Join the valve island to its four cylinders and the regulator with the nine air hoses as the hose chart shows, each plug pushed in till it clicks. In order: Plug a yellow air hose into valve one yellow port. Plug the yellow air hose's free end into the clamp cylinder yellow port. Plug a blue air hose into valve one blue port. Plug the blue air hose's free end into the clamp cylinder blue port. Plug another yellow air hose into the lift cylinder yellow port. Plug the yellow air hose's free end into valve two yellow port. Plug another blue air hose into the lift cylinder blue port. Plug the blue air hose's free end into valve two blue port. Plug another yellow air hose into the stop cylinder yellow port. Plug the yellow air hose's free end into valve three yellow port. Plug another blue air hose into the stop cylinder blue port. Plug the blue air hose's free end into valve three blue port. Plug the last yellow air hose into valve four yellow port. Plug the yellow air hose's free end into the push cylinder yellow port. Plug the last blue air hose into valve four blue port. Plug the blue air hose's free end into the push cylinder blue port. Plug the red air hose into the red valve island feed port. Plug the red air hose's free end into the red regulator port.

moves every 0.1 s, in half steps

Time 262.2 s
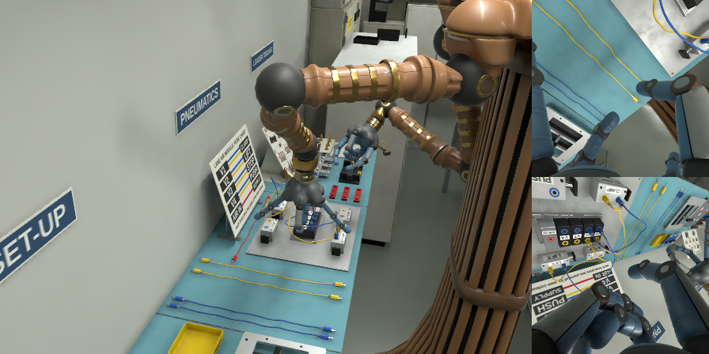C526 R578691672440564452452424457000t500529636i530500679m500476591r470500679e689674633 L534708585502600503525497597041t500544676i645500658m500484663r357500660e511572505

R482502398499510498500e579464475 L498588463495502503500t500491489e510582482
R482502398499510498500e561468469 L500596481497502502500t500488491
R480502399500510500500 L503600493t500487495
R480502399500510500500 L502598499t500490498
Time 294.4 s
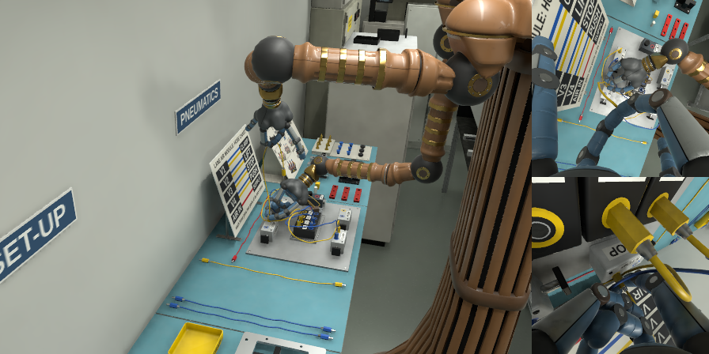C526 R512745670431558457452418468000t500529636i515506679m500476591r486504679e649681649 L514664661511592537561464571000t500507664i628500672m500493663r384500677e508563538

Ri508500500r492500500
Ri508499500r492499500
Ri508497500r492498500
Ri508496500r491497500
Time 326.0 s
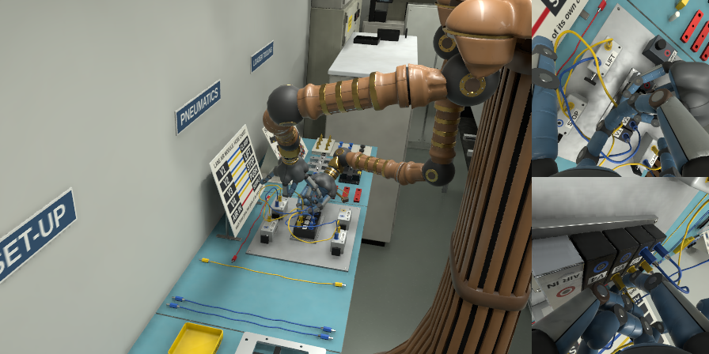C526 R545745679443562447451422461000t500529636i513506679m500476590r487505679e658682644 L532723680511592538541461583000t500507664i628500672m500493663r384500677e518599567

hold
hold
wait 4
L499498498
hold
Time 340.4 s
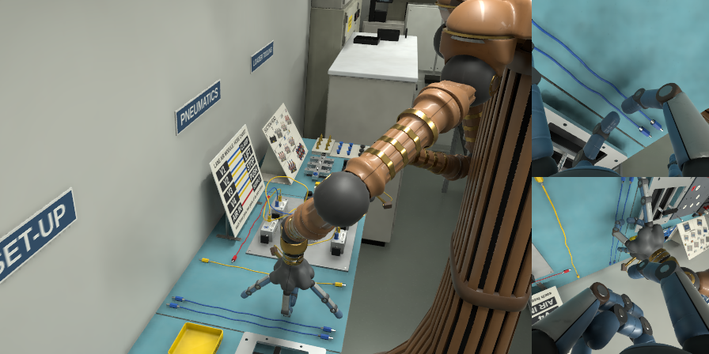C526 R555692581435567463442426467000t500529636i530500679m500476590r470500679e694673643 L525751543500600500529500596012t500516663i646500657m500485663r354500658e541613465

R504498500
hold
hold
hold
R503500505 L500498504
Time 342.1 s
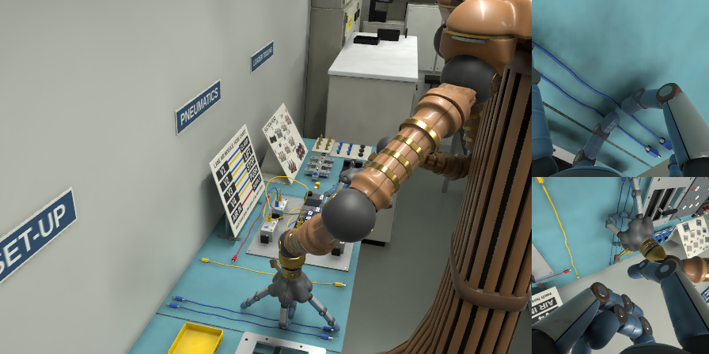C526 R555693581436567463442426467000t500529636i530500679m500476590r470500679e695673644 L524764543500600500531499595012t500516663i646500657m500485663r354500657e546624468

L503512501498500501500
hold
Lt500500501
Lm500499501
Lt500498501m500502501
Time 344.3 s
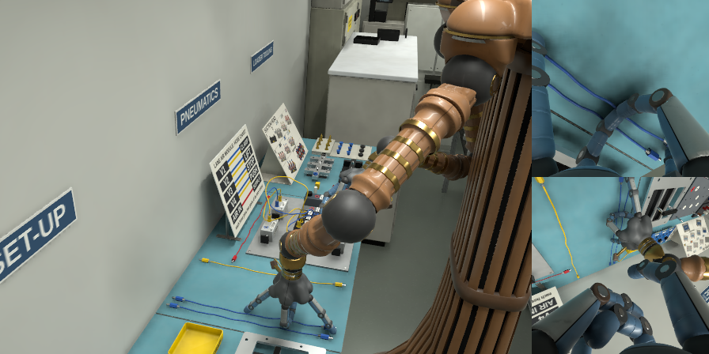C526 R555693581436567463442426467000t500529636i530500679m500476590r470500679e695673644 L525763543500600500531500595000t500506662i633500668m500493662r367500668e546624468

L498448501i493500505r508500505
R504498502 L499444503500502500500i497500502r508500505
L497432502500504500500i499500500r508500505
L492418503499504498500i501500499r507500504e487450480
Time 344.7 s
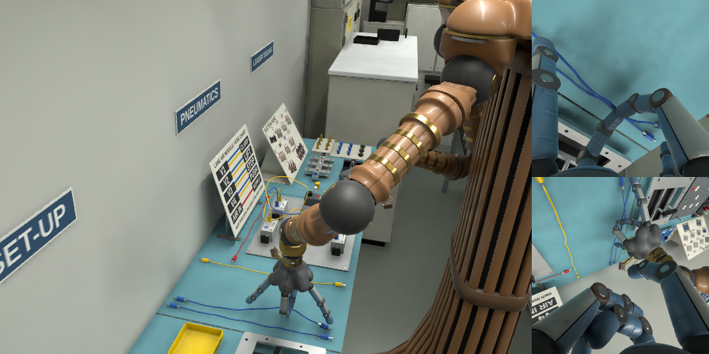C526 R555693581436567463442426467000t500529636i530500679m500476590r470500679e695673644 L524751543499600500533500594000t500506662i626500673m500493662r376500674e544616464

L490404504499506498500r504500502e487438475
L492396503500506500500e481428481
L489390502500506500500r502500500e483420480
R500502500 L489390505501506497500r502500500e485422483
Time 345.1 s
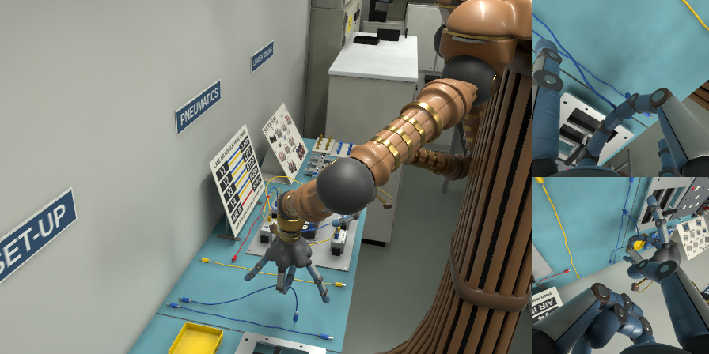C526 R555693581436567463442426467000t500529636i530500679m500476590r470500679e695673644 L521729543499600500537500593000t500506662i624500674m500493662r381500676e541601459

R488518491 L486392504499506498500r503500501
R472536482500502500500 L482398504499506498500
R455552474 L477404505499508498500r502500501
R447564467500504500500 L472410508499508498500
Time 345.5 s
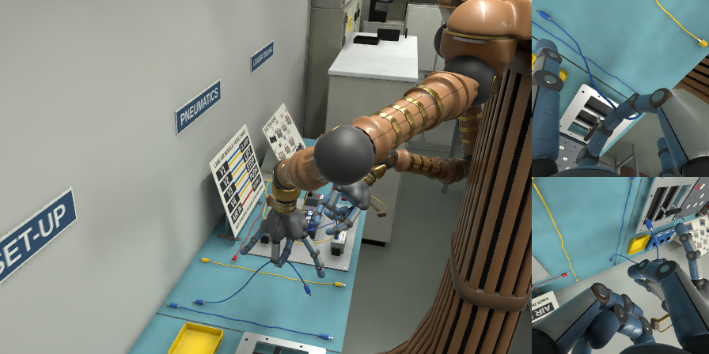C526 R549700577435567464442426467000t500529636i530500679m500476590r470500679e689676643 L517707544500600500542500591000t500506662i624500674m500493662r384500677e538584457

R443570465 L468414508500508500500
R442572463500504500500 L465418508500508500500
R442574463e457512496 L468428506499508498500e495454503
R442574463498502501500e427514496 L474442507499506498500e497466502
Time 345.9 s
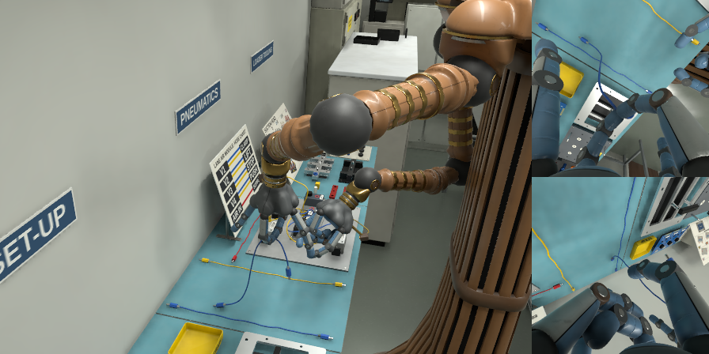C526 R536716569434567466441426469000t500529636i530500679m500476590r470500679e675679641 L509689545500600500547500588000t500506662i624500674m500493662r384500677e536571458

R443576465500502500500 L483454506502504499500
R445576468500502500500 L490460504500504500500
R450574472 L494462501
R456568478 L499464503
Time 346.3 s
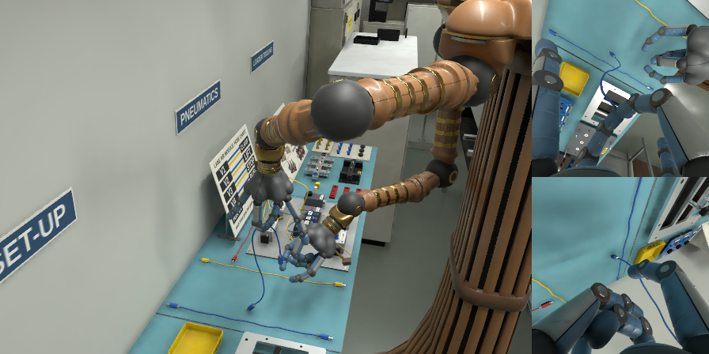C526 R523734562434567467440426470000t500529636i530500679m500476590r470500679e658681641 L506681546500600500549500587000t500506662i624500674m500493662r384500677e536564458

R465556482 L502464503
R475542487 L504468502
R489522493 L503480501
R499506498
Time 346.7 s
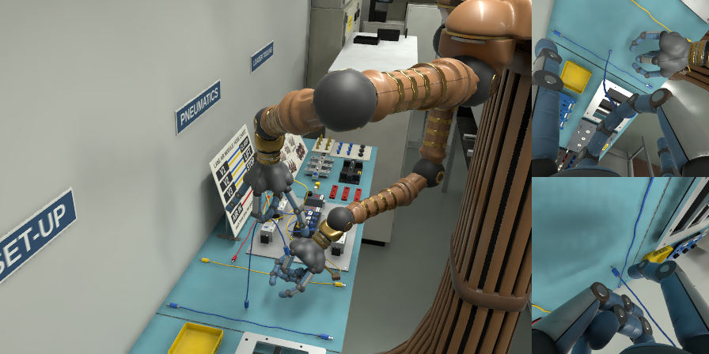C526 R516743559434567467440426470000t500529636i530500679m500476590r470500679e648681642 L506674546500600500549500587000t500506662i624500674m500493662r384500677e537560457

hold
hold
hold
hold
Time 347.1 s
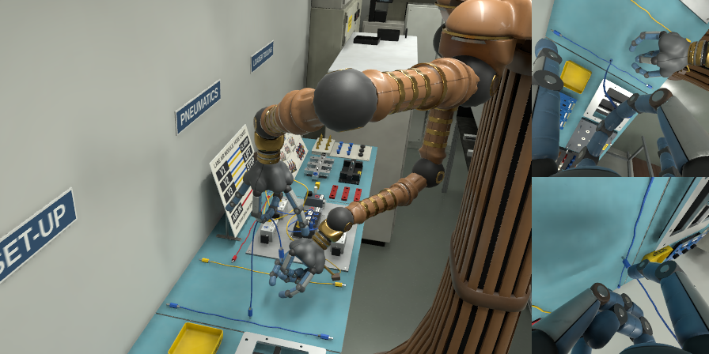C526 R516743559434567467440426470000t500529636i530500679m500476590r470500679e648681642 L506674546500600500549500587000t500506662i624500674m500493662r384500677e537560457

R503498501 L504498502
hold
hold
R503496501
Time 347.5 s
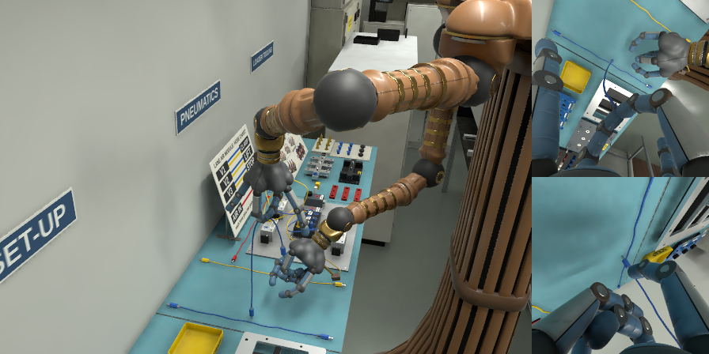C526 R516743559434567467440426470000t500529636i530500679m500476590r470500679e648681642 L506674546500600500549500587000t500506662i624500674m500493662r384500677e537560457

hold
R503498501
hold
hold
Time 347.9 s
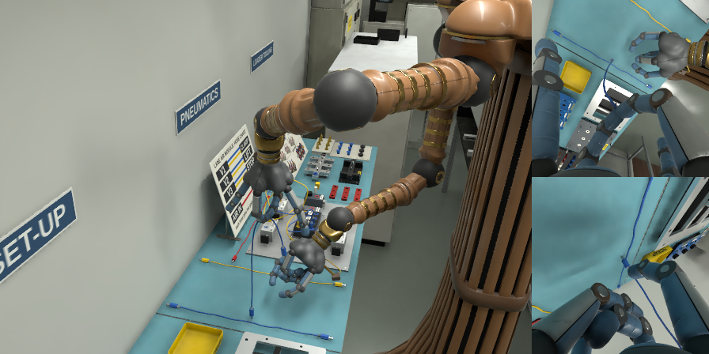C526 R516743558434567467440426470000t500529636i530500679m500476590r470500679e648681642 L506674546500600500549500587000t500506662i624500674m500493662r384500677e537560457

hold
hold
hold
hold
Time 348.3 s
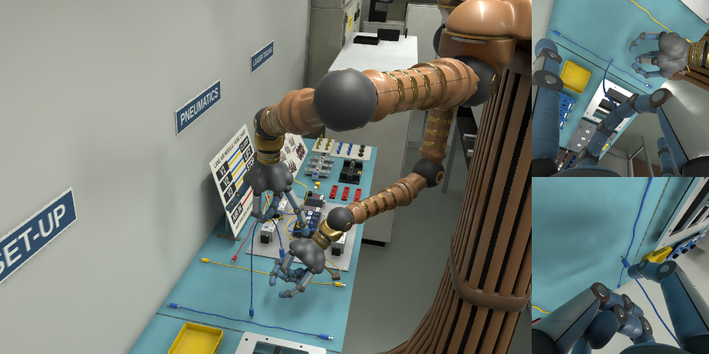C526 R516743558434567467440426470000t500529636i530500679m500476590r470500679e648681642 L506674546500600500549500587000t500506662i624500674m500493662r384500677e537560457

hold
hold
hold
hold
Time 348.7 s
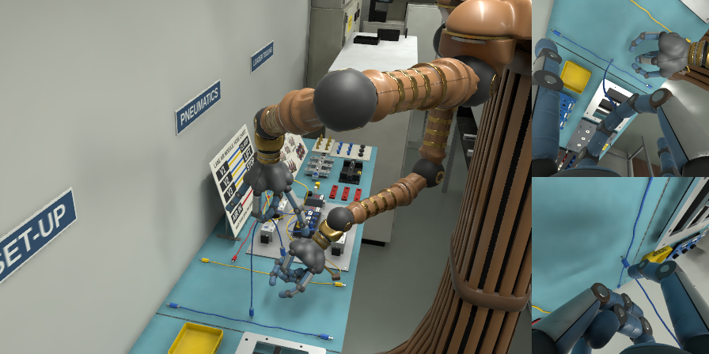C526 R516743558434567467440426470000t500529636i530500679m500476590r470500679e648681642 L506674546500600500549500587000t500506662i624500674m500493662r384500677e537560457

hold
hold
hold
hold
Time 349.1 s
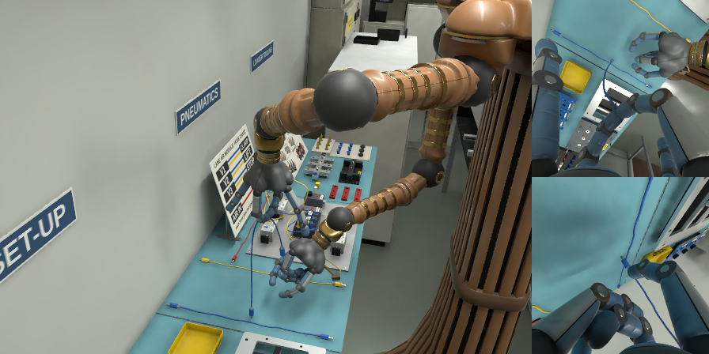C526 R516743558434567467440426470000t500529636i530500679m500476590r470500679e648681642 L506674546500600500549500587000t500506662i624500674m500493662r384500677e537560457

hold
hold
hold
hold
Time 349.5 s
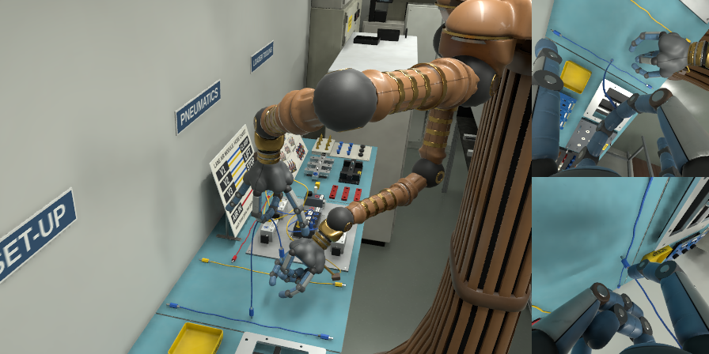C526 R516743558434567467440426470000t500529636i530500679m500476590r470500679e648681642 L506674546500600500549500587000t500506662i624500674m500493662r384500677e537560457

hold
hold
hold
hold
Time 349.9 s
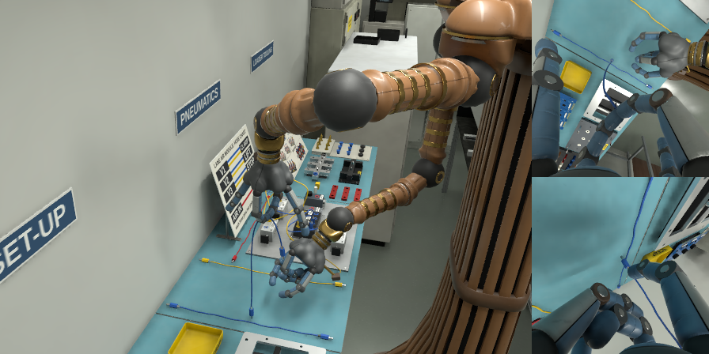C526 R516743558434567467440426470000t500529636i530500679m500476590r470500679e648681642 L506674546500600500549500587000t500506662i624500674m500493662r384500677e537560457

hold
hold
R490508495498500501500
R473518486496500500500
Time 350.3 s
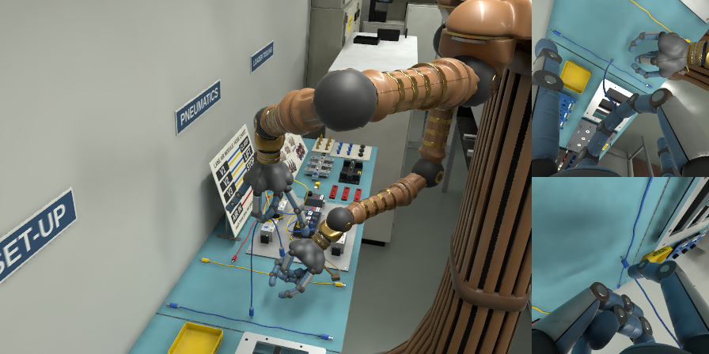C526 R515744558434567466440426470000t500529636i530500679m500476590r470500679e647681642 L506674546500600500549500587000t500506662i624500674m500493662r384500677e537560457

R461526479493500500500
R456528478492500498500
R457528480492500498500
R462524481492500498500
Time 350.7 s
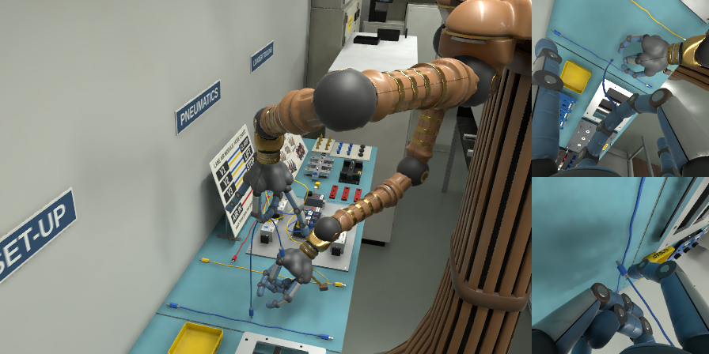C526 R506750553434565463440425474000t500529636i530500679m500476590r470500679e633680642 L506675546500600500549500587000t500506662i624500674m500493662r384500677e537560457

R470520481
R472514485
R474510485497498499500
R477508489
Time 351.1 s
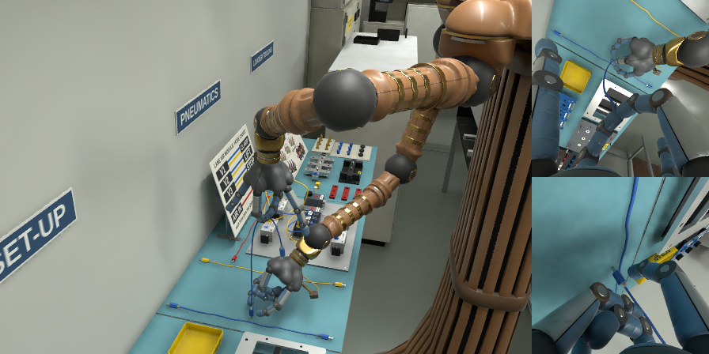C526 R499754549434565461439424476000t500529636i530500679m500476590r470500679e622677640 L506674546500600500549500587000t500506662i624500674m500493662r384500677e537560457

R487504494500500500500
R497500499
hold
hold
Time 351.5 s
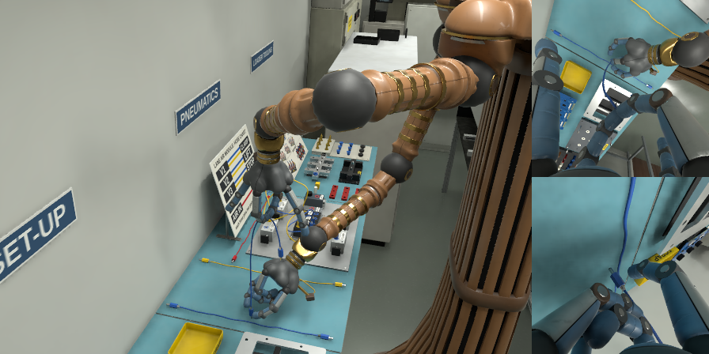C526 R497755548435565461439424476000t500529636i530500679m500476590r470500679e619676639 L506675546500600500549500587000t500506662i624500674m500493662r384500677e537560457

hold
hold
hold
hold
